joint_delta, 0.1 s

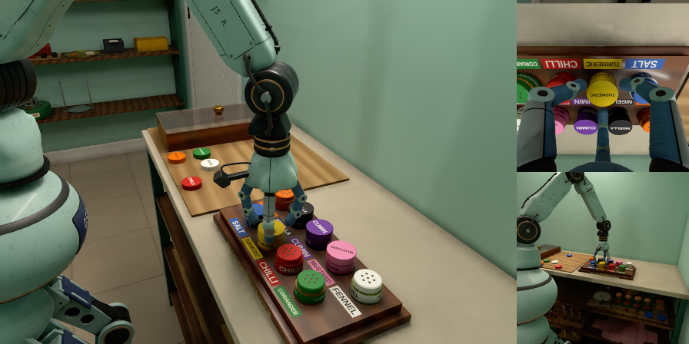R joints 31 32 109 7 33 -97, 391 -251 77, 1 -1 -100, 50 87 0, 56, tips 0 -35 146, 32 18 146, -31 19 146. Torso joints 281. Base. Camera 136 -768 494, 36 81 -47, 91 -40 0

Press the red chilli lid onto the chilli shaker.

R478458535494505527522t500489500i509506500m491505500
